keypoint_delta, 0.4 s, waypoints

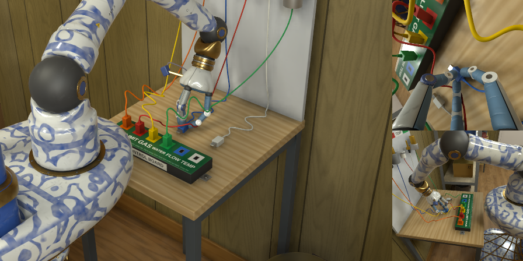R -30 953 1451, -30 86 -42, 48 52 71, 12, tips 0 -9 145, 15 6 145, -15 6 144. Camera 1717, 0 56 83, 100 0 0

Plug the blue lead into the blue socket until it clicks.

R473464497512520528496504516t500502499i482497491m517495491
